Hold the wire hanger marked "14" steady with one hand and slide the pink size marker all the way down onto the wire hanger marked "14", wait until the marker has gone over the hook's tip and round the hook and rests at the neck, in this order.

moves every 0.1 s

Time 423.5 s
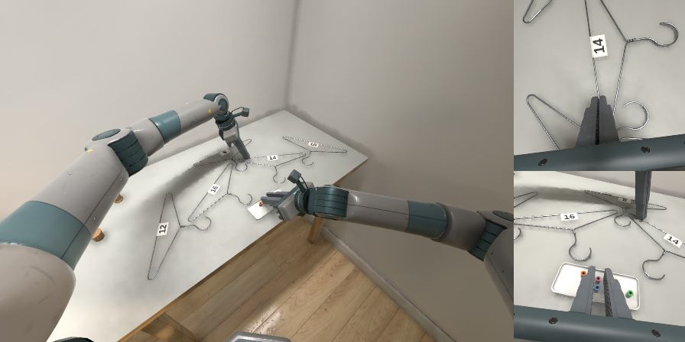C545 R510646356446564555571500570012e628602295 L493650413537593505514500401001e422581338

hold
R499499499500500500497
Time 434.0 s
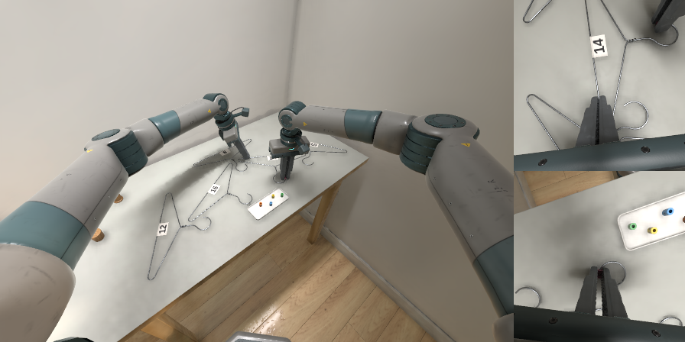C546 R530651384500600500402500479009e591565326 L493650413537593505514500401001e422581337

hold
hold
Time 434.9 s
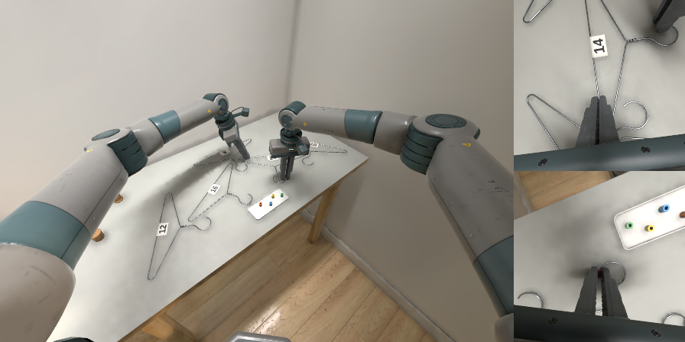C546 R530651384500600500401500485020e591565326 L493650413537593505514500401001e422581337

hold
hold
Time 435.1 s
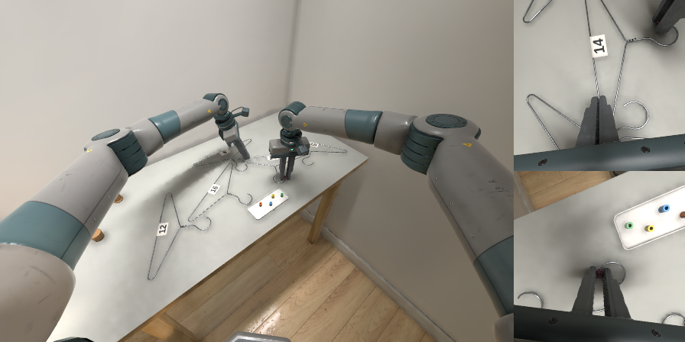C546 R530651384500600500401500485014e591565326 L493650413537593505514500401001e422581337

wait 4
R501499499
R501499499499500500500
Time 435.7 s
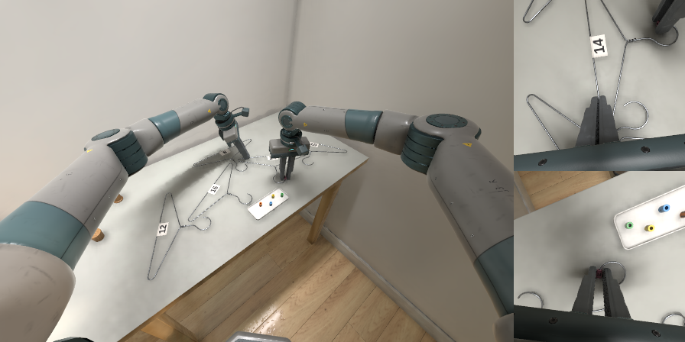C546 R530651384500600500401500485014e591565326 L493650413537593505514500401001e422581337

hold
hold
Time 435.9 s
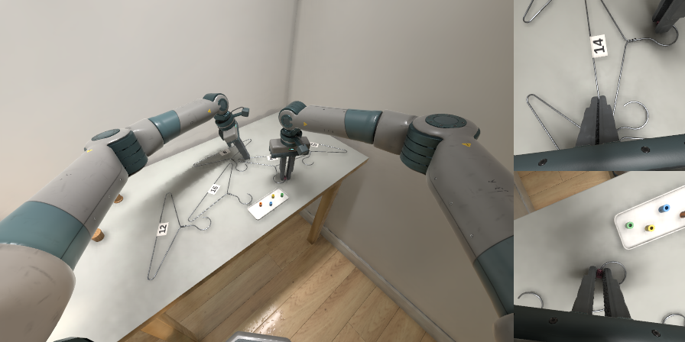C546 R530651384500600500401500485014e591565326 L493650413537593505514500401001e422581337

hold
R500500498
R500502498
hold
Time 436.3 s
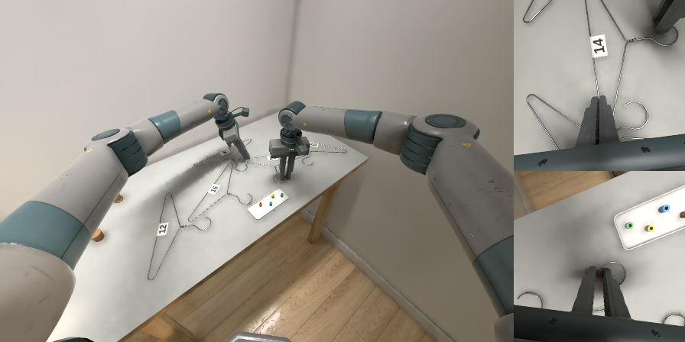C546 R530651384500600499401500485014e591565326 L493650413537593505514500401001e422581337

hold
R500500500501499500500
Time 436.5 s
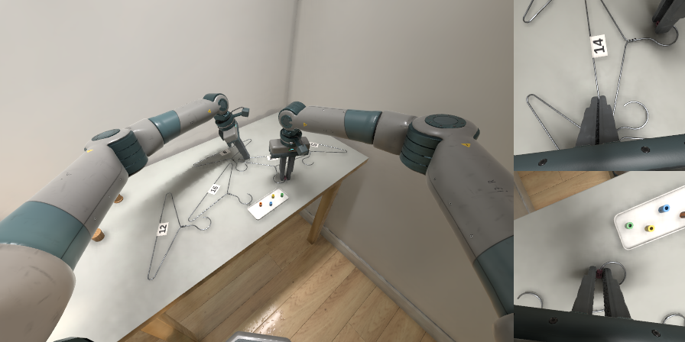C546 R530651384500600500401500485014e591565326 L493650413537593505514500401001e422581338

R499498502502497500500
R497496507503493501500
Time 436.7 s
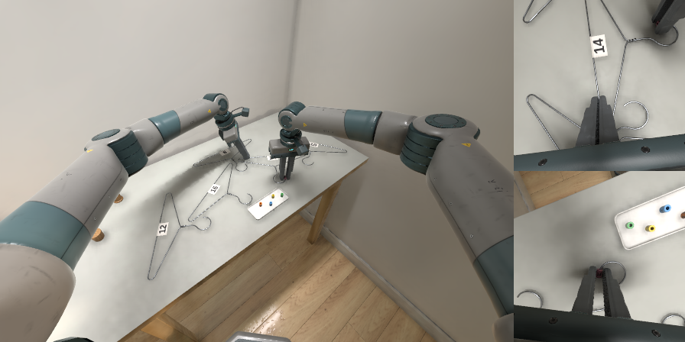C546 R530651384500600501402500483014e591565326 L493650413537593505514500401001e422581338

R495495510505490501500
R494495512506488502500
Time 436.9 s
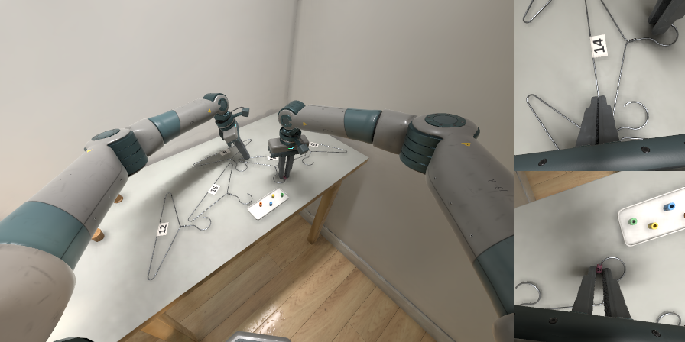C546 R529650386499600503402500478014e591565326 L493650413537593505514500401001e422581337

R495497511506488502500
R497498508
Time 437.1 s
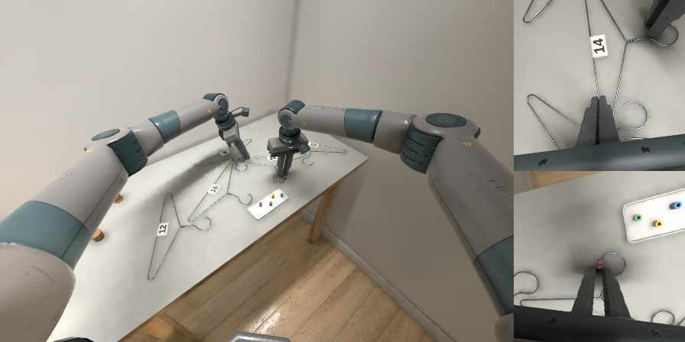C546 R528649388497600507405500469014e591565326 L493650413537593505514500401001e422581337

R499499503502496501500
R500499501501499500500
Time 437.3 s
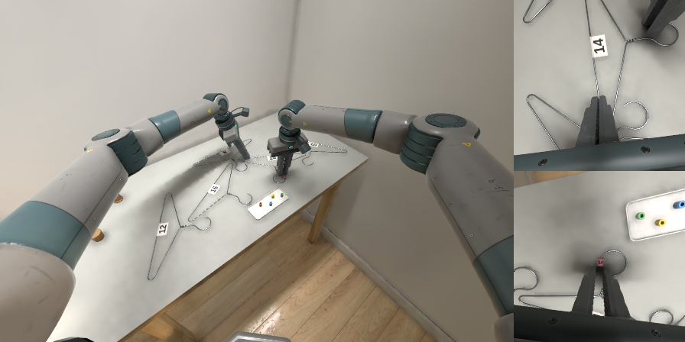C546 R528649389497600508405499468014e591565326 L493650413537593505514500401001e422581337

R500499499
hold
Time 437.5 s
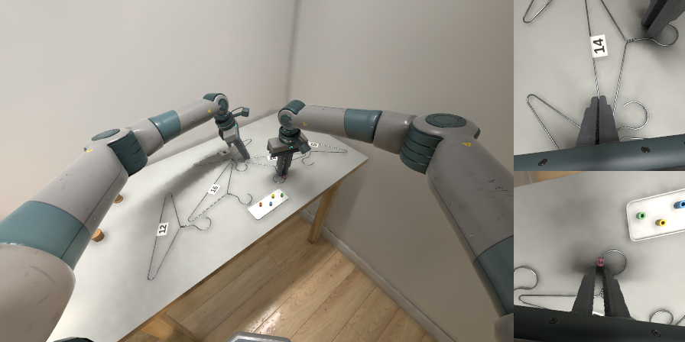C546 R528650389497600508405500468014e591565326 L493650413537593505514500401001e422581337

R500498499500500500486
hold
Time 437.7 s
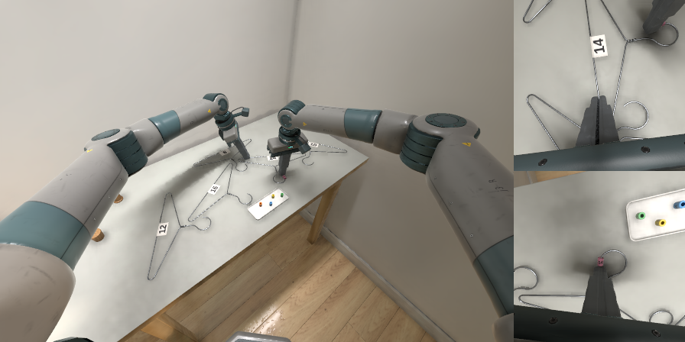C546 R528649389497600508405500468000e591565326 L493650413537593505514500401001e422581337

R500497499
hold
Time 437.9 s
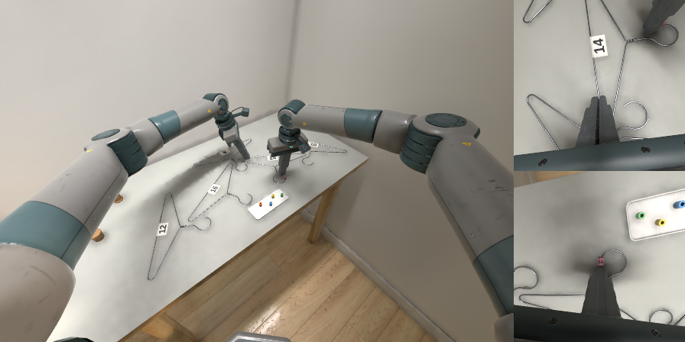C546 R528649389497600508405500467000e591565326 L493650413537593505514500401001e422581337

R501497498
R501498496
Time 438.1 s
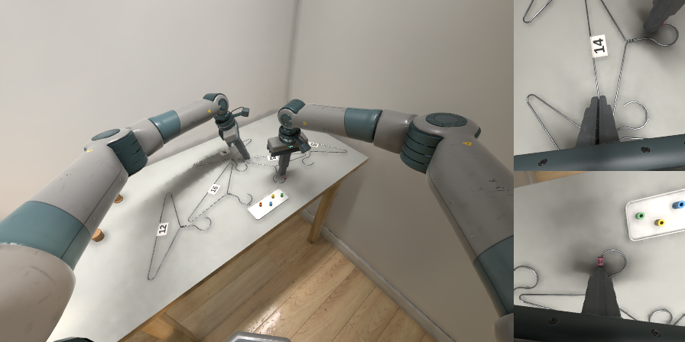C546 R528649389497600508405500467000e591565326 L493650413537593505514500401001e422581337

R502498493501503500500
R502498489501513500500
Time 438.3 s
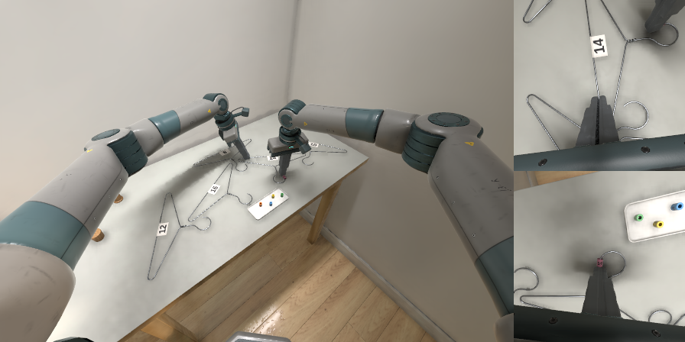C546 R528649388497600508405500469000e591564326 L493650413537593505514500401001e422581337

R502498488500524500500
R502499489500533500500
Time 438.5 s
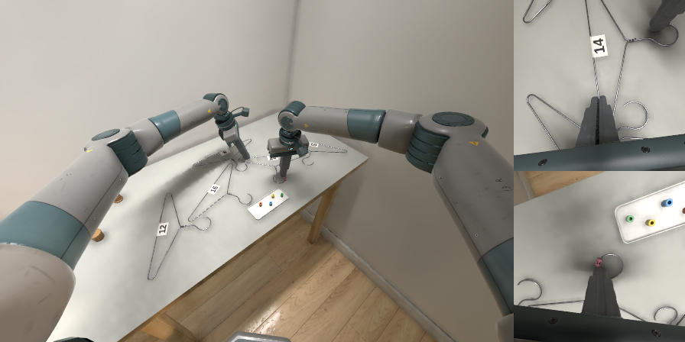C546 R528649386498600509401500485000e593564325 L493650413537593505514500401001e422581337

R502499491500537500500
R502499492500538500500
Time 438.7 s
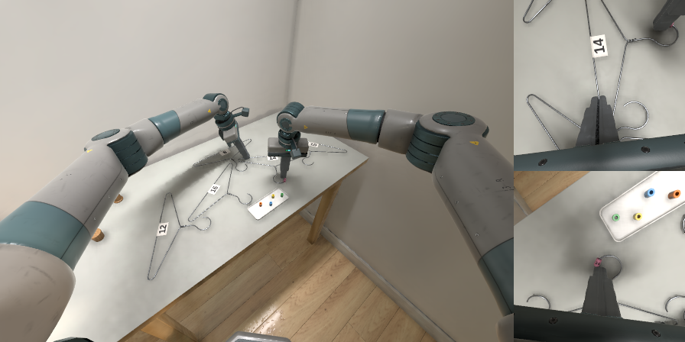C546 R528649385501600509400500507000e593564325 L493650413537593505514500401001e422581337

R502499493500539500500
R502499493500539500500
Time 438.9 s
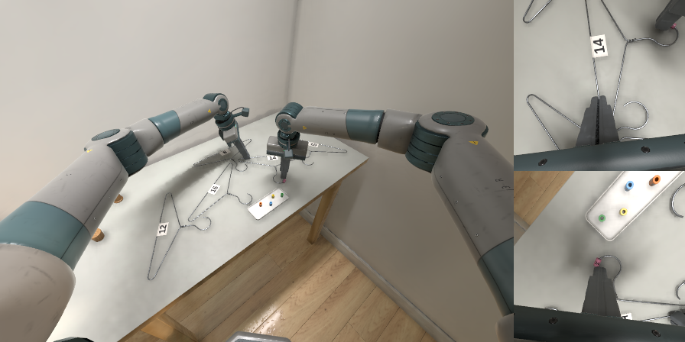C546 R529649384502600509403500525000e593564325 L493650413537593505514500401001e422581337

R501499493500539500500
R501499492500539500500
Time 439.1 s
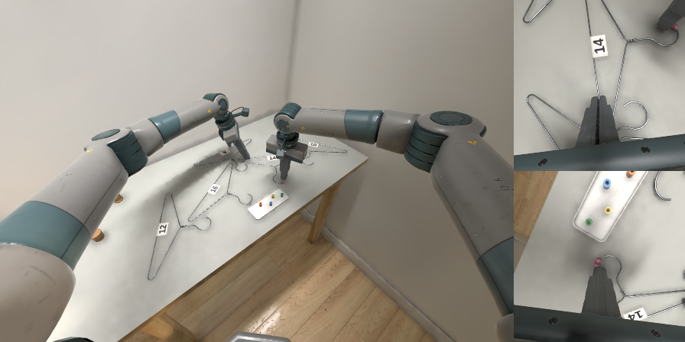C546 R529649383505600508415500552000e592564326 L493650413537593505514500401001e422581337

R500499493500539500500
R500499493500539500500
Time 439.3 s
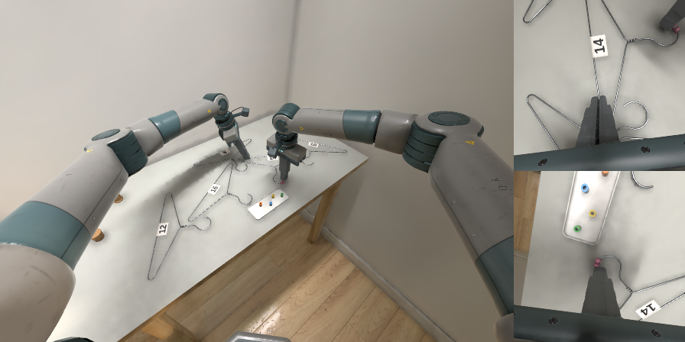C546 R529649381507600507429500571000e591564326 L493650413537593505514500401001e422581337

R499499493500539500500
R497499493500539500500
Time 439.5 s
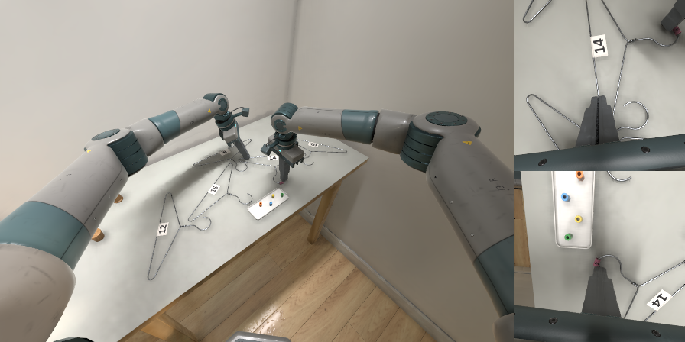C546 R529649381507600505443500582000e590564326 L493650413537593505514500401001e422581337

R497499493500539500500
R496499494500539500500
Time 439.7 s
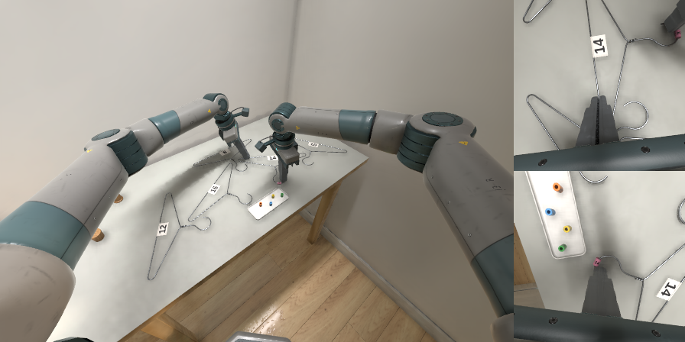C546 R528648379509600503469500595000e589565326 L493650413537593505514500401001e422581337

R497499494500539500500
R496499495500539500500
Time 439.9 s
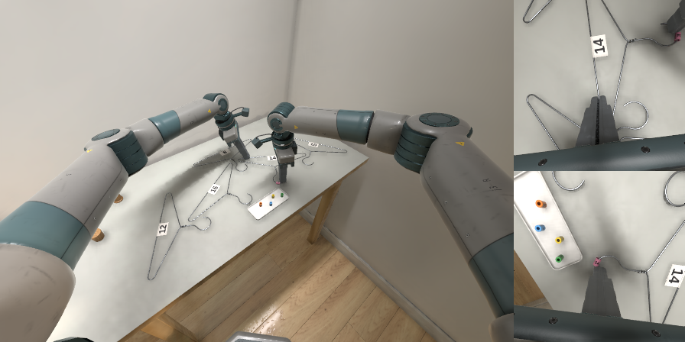C546 R527649379509600500492500600000e588565327 L493650413537593505514500401001e422581337

R496499496500539500500e490502502
R495499496500539500500e490502502
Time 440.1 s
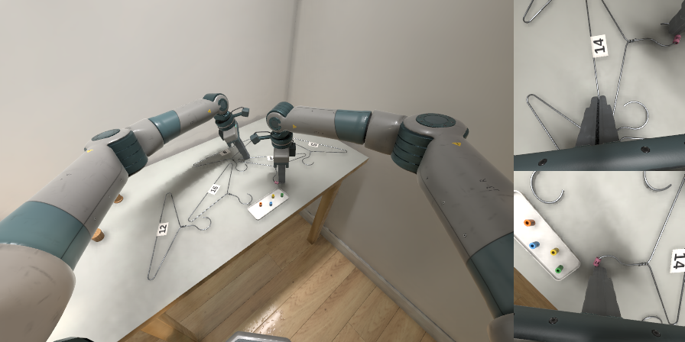C546 R527649378509600498516500599000e587566327 L493650413537593505514500401001e422582337

R495499497500539500500e492502501
R494499497501539500500
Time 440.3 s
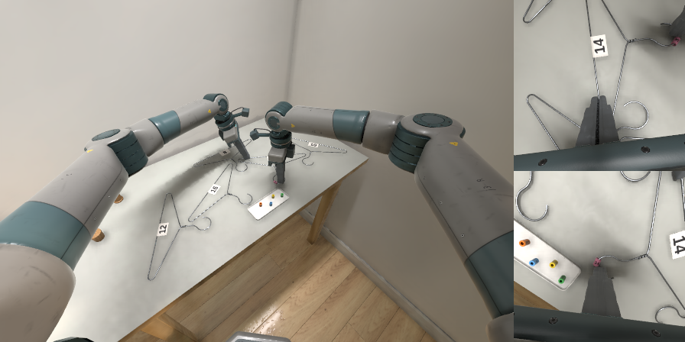C546 R526649378508600496539500592000e586565327 L493650413537593505514500401001e422581337

R495499499501539500500
R494499499500539500500
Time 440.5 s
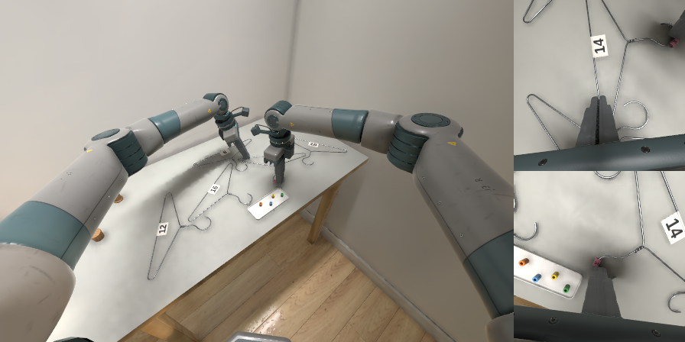C546 R525648378507600495559500580000e585566327 L493650413537593505514500401001e422581337

R494499500500539500500
R494499500500539500500
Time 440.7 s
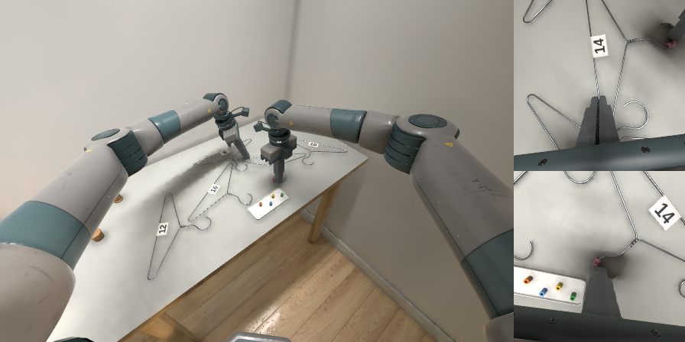C546 R524648378506600493573500569000e584566327 L493650413537593505514500401001e422581337

R495499501500539500500
R495499501500539500500
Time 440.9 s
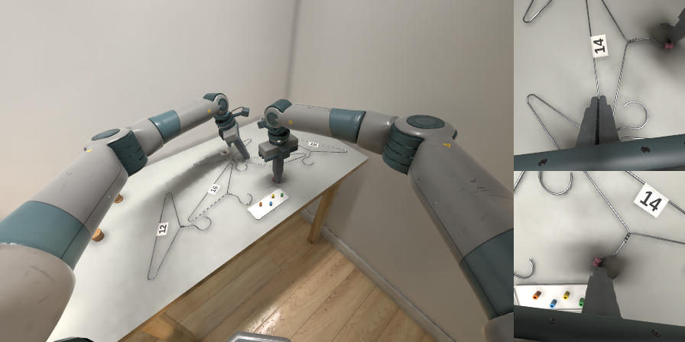C546 R522648378504600491590500544000e583567327 L493650413537593505514500401001e422581337

R496499502500539500500
R496500503501538500500
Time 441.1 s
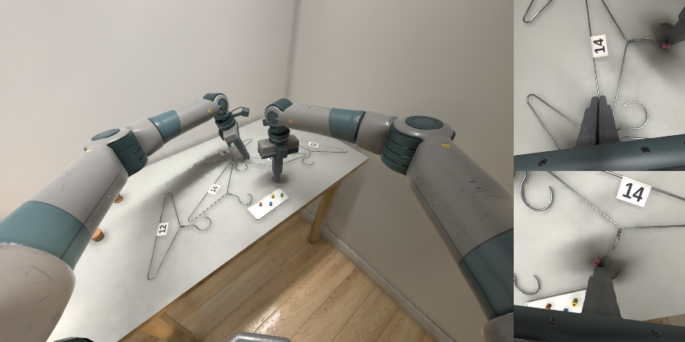C546 R522648379502600491598500522000e582567328 L493650413537593505514500401001e422581337

R497500503501537500500
R497500503500533500500
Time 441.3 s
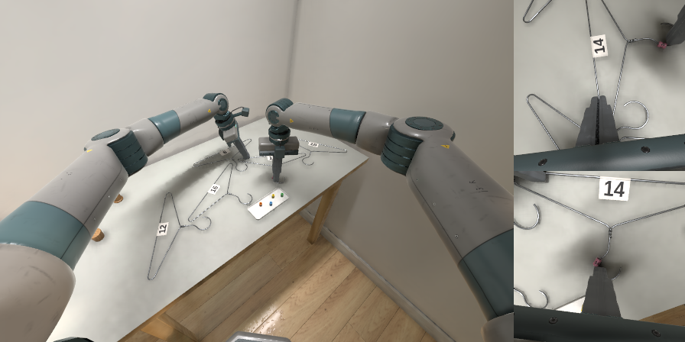C546 R521648379500600491600500500000e583568327 L493650413537593505514500401001e422581337

R498500502500527500500
R499499501500517500500
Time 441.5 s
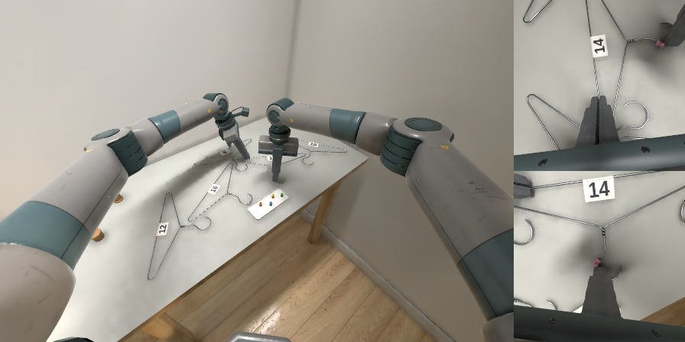C546 R520649380499600491599500487000e582568327 L493650413537593505514500401001e422581337

hold
hold
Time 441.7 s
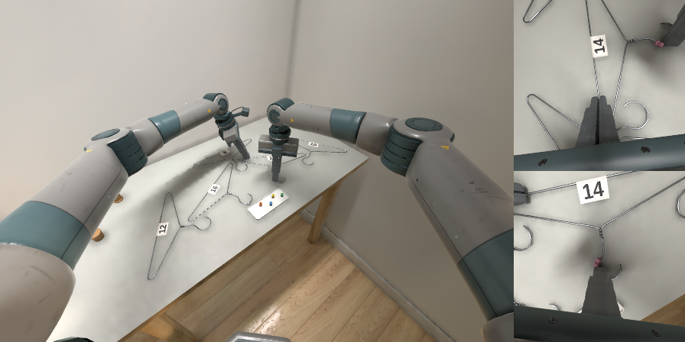C546 R520649380498600491598500480000e583568327 L493650413537593505514500401001e422581337

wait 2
R502500500
R503500501501500500500
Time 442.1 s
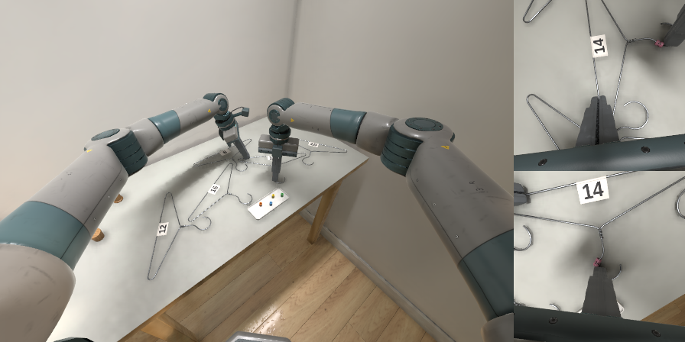C546 R520649380498600491598500480000e583568327 L493650413537593505514500401001e422581337

R504500502501498500500
R505500503501494500500
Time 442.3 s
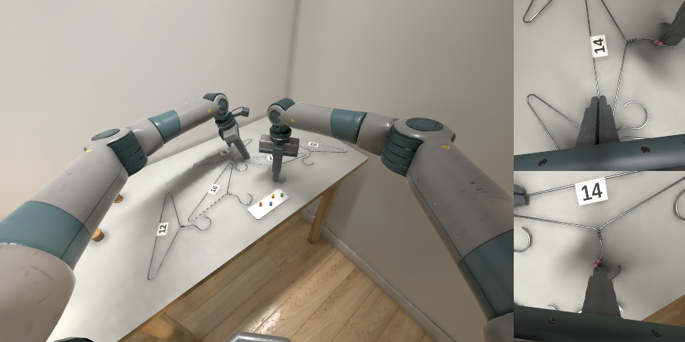C546 R521649381498600492598500481000e583568327 L493650413537593505514500401001e422581337

R506499504500489500500
R506499504500486500500
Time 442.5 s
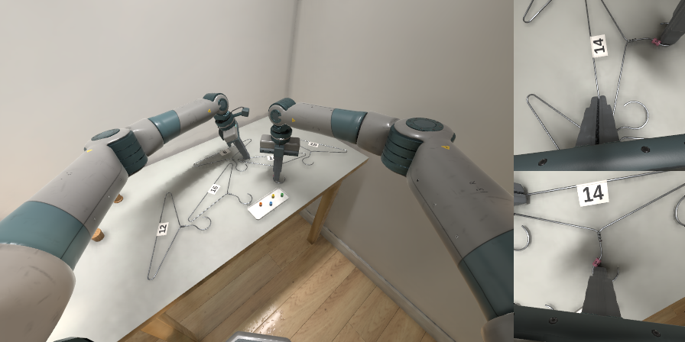C546 R522649382499600492599500486000e583568327 L493650413537593505514500401001e422581337

R506499505500485500500
R505499505500484500500
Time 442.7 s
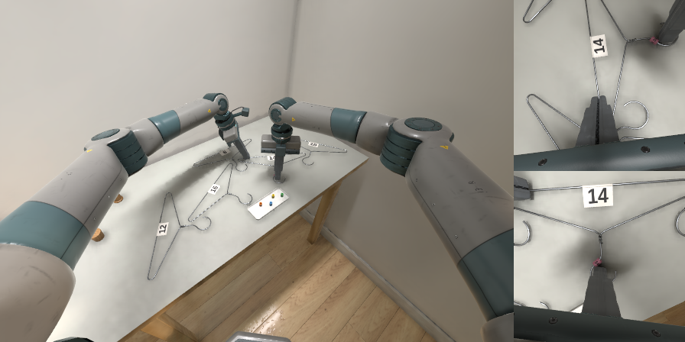C546 R523649382500600491600500495000e582568327 L493650413537593505514500401001e422581337

R505499506500484500500
R504499505500484500500
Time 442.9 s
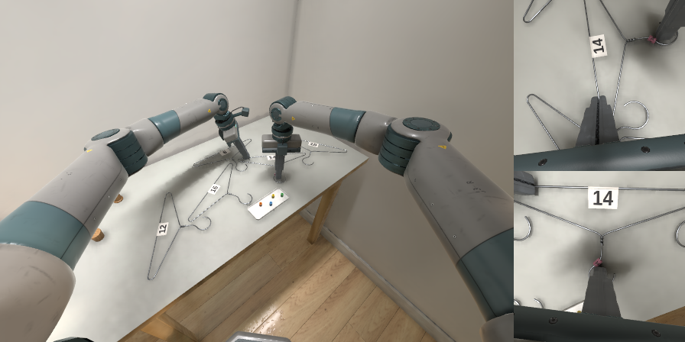C546 R524649384500600491600500505000e581568328 L493650413537593505514500401001e422581337

R503499506500486500500
R501499506501490500500
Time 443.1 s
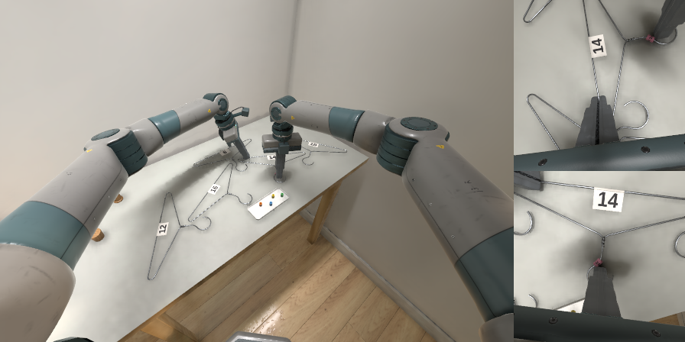C546 R525649385501600491599500514000e580568328 L493650413537593505514500401001e422581337

R498499506501496500500
R497499506501501500500
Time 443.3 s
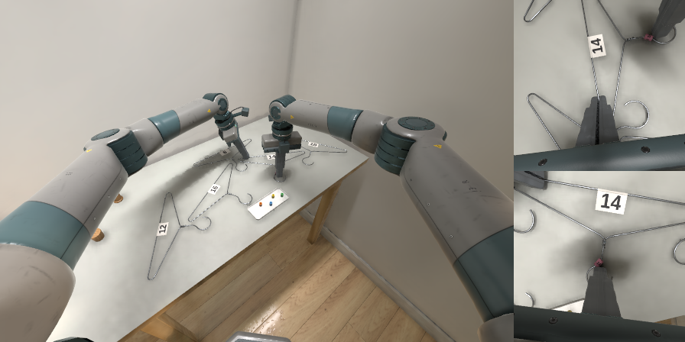C546 R525649386502600491598500518000e579568328 L493650413537593505514500401001e422581337

R496500507500503500500
R496500507501504501500
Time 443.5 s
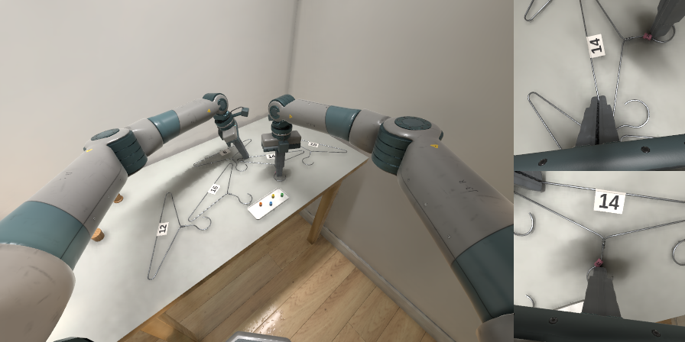C545 R524649387502600491599499517000e577568328 L492650413536593506514500401001e422581338

R495500507501503501500
R495500506
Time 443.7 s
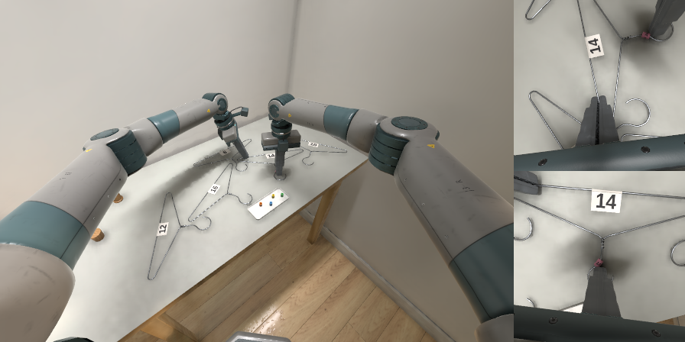C546 R525649388503600491599499515000e576568328 L492650414536593506515501401001e422581337

R495500505
R495500504
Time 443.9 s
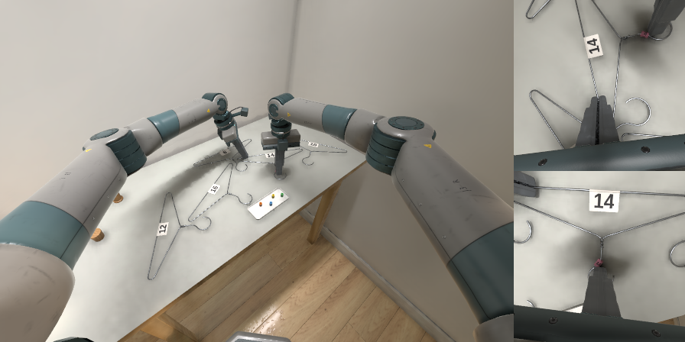C546 R525649389503599490599498514000e575568329 L492650414536593506515501401001e421581337

R495500503
hold
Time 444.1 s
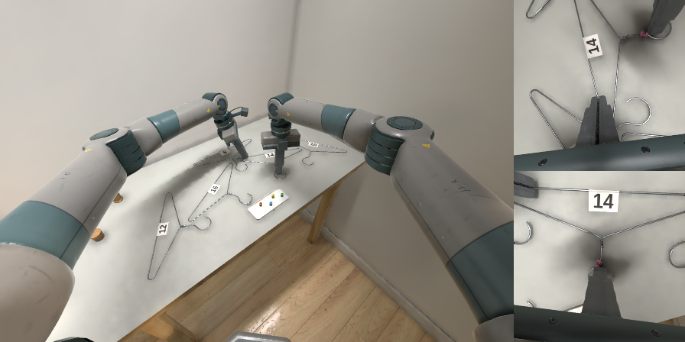C546 R525649389503599490599498514000e574568329 L492650414535593507515501401001e421581337

hold
hold
R496500500
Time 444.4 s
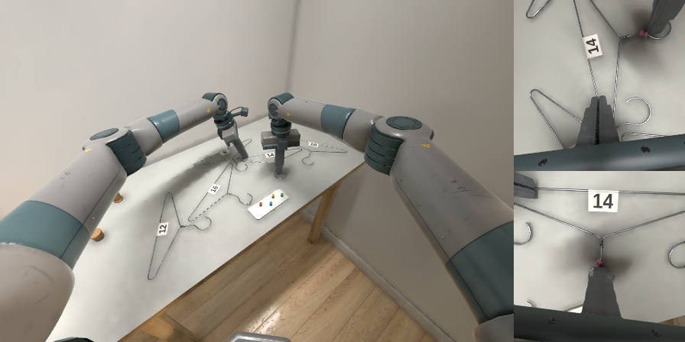C546 R525649389503599490599498514000e574568329 L491650414535593507515501401001e421581338

R499499498
R501499496
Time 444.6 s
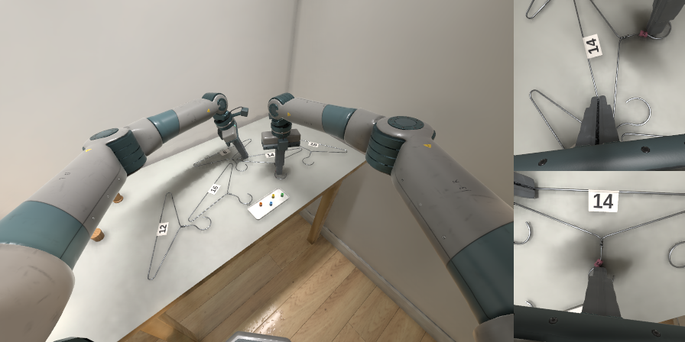C546 R525649389503600491599498514000e575568329 L492650414536593506515501401001e422581337

R504499495
R505499495
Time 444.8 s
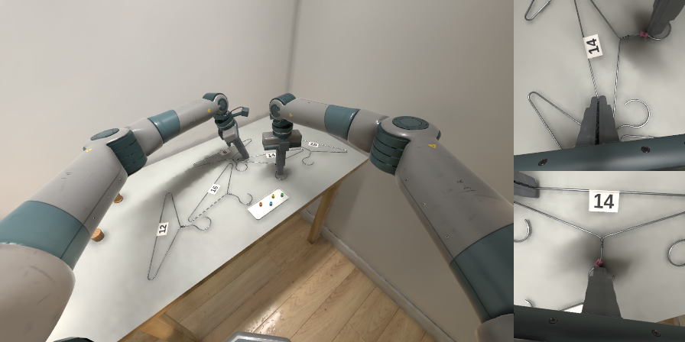C546 R526649388502600491599499514000e577568328 L493650413536593506514500401001e422581337

R505499495
hold
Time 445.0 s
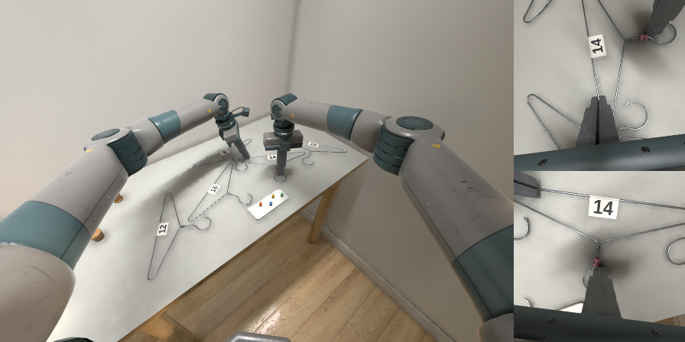C546 R526649388502600491599499514000e579568328 L493650413537593505514500401001e422581337

hold
hold
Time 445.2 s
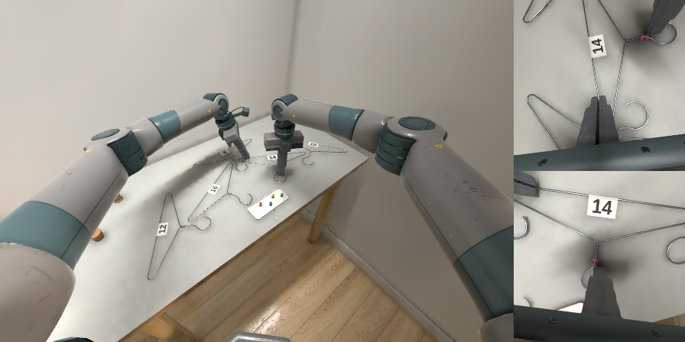C546 R526649387502600492599500514000e580568328 L493650413537593505514500401001e422581337

hold
R500498497
R498498496500499501500
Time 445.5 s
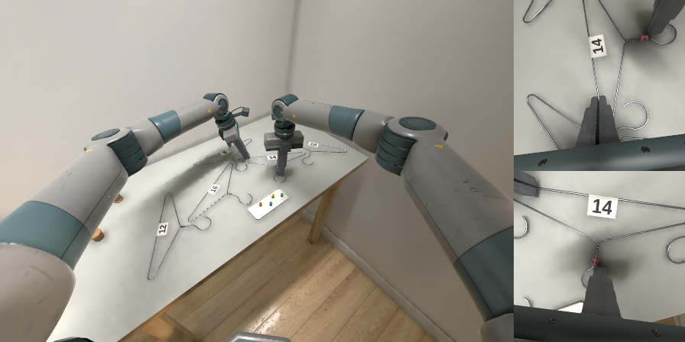C546 R526649387501600492599500514000e580568328 L493650413537593505514500401001e422581337

R496498496
R495499497
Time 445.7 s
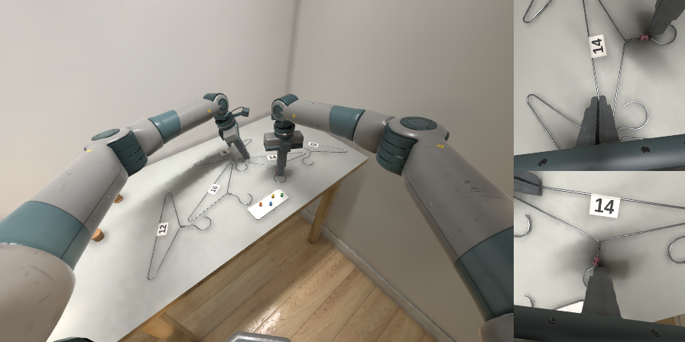C546 R526648387501600492599500515000e580568328 L493650413537593505514500401001e422581337

R495500500
R496500503
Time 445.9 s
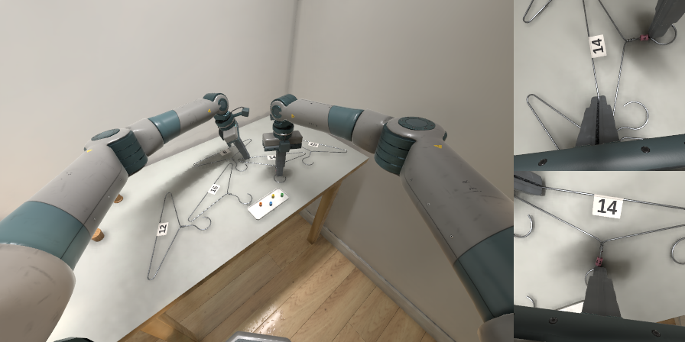C546 R525649387501600492599501515000e579568328 L493650413537593505514500401001e422581337

R498499505
R499499505
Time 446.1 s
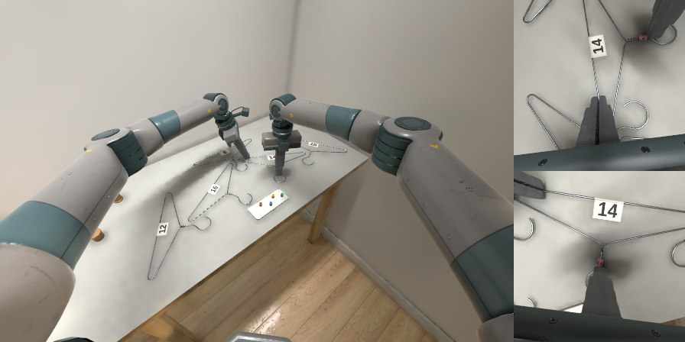C546 R524649388501600491599501515000e578568328 L493650413537593505514500401001e422581337

R499499505
R499499504
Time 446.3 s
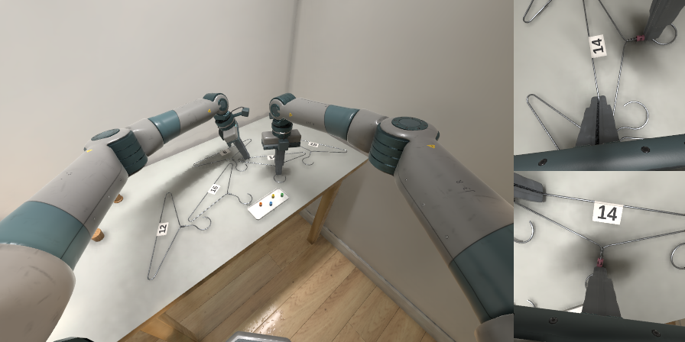C546 R524649389501600491599501515000e576568328 L493650413537593505514500401001e422581337

R499499503
R500499503
